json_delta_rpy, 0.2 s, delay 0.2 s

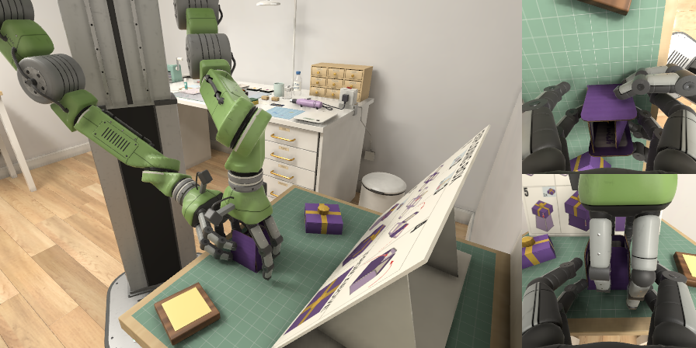R 466 168 831, 80 49 -34, 52 -85 0, 70, tips 18 -46 147, 18 41 148, -18 39 147, -18 -41 147. L 500 169 823, 0 0 -100, -90 -44 0, 108, tips 18 60 147, 18 -64 147, -18 -38 146, -18 37 146. Base. Camera 939 19 1225, -83 34 -45, 38 93 -1

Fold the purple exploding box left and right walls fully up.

{"right": {"grip": 0.49, "thumb": {"thumb_x": 0.0, "thumb_y": 10.0, "thumb_z": -1.0}, "index": {"index_x": 0.0, "index_y": -5.2, "index_z": -1.3}, "middle": {"middle_x": 0.0, "middle_y": 4.6, "middle_z": 0.9}, "ring": {"ring_x": 0.0, "ring_y": -5.2, "ring_z": 0.1}}}
